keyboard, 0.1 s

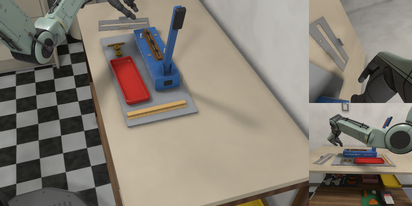R -89 710 1261, 66 74 -9, 15 -1 99, 21, tips 19 27 149, 20 82 150, 8 53 89, -13 49 80. Camera 838, -1 69 72, 100 1 0

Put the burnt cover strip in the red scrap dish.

> d5 f1 s9 e4 x7 thumb 0 -2 0 index 1 -4 0
